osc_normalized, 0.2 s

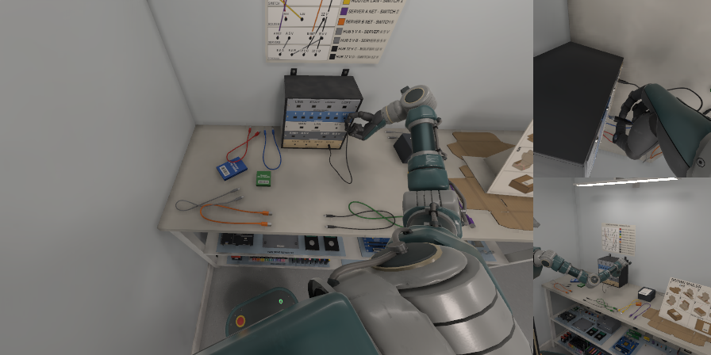R 540 -512 171, 72 66 -21, -17 -12 -98, 0, tips 18 35 106, 20 54 108, 7 45 63, -10 43 56, -22 42 51. Base. Camera 120 -33 632, 53 -21 -82, -37 -93 0

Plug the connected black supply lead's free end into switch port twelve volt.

[0.026, -0.012, 0.001, 0.000, 0.000, 0.000, 1.00, 0.000, 0.000, 0.000, 0.000, 0.000, 0.000, 0.000, 0.000, 0.000, 0.000, 0.000, 0.000, 0.000, 0.000, 0.000, 0.000, 0.000, 0.000]
